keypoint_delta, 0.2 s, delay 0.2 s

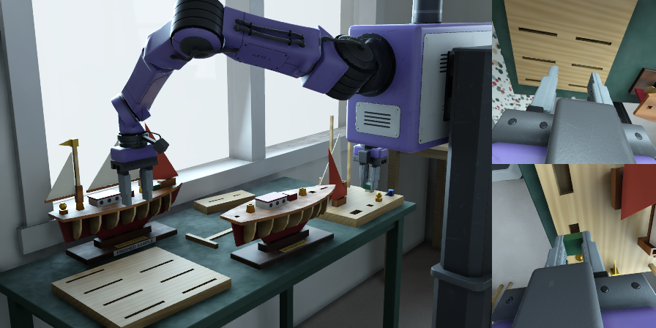R 378 498 1720, -1 100 0, -73 -1 68, 25. L -258 385 1255, 0 100 0, 73 0 69, 45. Base. Camera 598, 0 24 97, 100 2 0

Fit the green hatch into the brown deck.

R451419458492500504508501492 L500500500 B500500500
